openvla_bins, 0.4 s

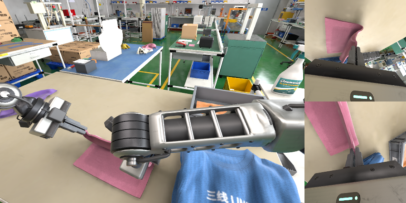R -14 156 401, 9 49 87, 40 -81 42, 3. L -234 95 466, 60 51 61, 15 -83 54, 3. Base. Head 20 34. Camera 448, 0 -82 -57

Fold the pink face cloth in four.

120 153 122 150 135 121 13 120 157 121 147 122 114 0 128 128 128 128 128
